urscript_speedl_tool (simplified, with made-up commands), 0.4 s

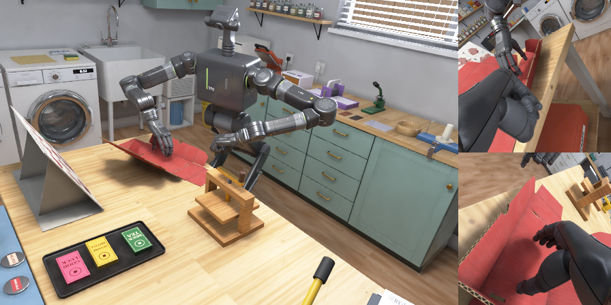R -235 708 1351, -5 99 -10, 83 -1 -55, 80, tips 15 0 125, 21 95 126, 4 96 125, -12 97 122, -28 95 107. L 11 700 1337, -32 95 7, 92 33 -22, 0, tips 21 -44 80, 18 -48 124, 6 -44 74, -10 -40 66, -22 -39 59. Base. Camera 1522, 4 46 89, 100 -10 0

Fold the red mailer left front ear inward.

right: speedl(in_tool([-0.001, -0.001, 0.007, 0.00, 0.00, 0.00]), a=5)
right: rq_move(34)
right: set_thumb([0.000, 0.000, 0.000])
right: set_index([0.000, 0.000, 0.000])
right: set_middle([0.000, 0.000, 0.000])
right: set_ring([0.000, 0.000, 0.000])
right: set_little([0.000, 0.003, 0.000])
left: speedl(in_tool([0.002, -0.016, 0.010, 0.00, 0.00, 0.00]), a=5)
left: rq_move(255)
left: set_thumb([0.000, 0.000, 0.000])
left: set_index([0.000, 0.000, 0.000])
left: set_middle([0.000, 0.000, 0.000])
left: set_ring([0.000, 0.000, 0.000])
left: set_little([0.000, 0.000, 0.000])
set_base([0.000, 0.000, 0.000])
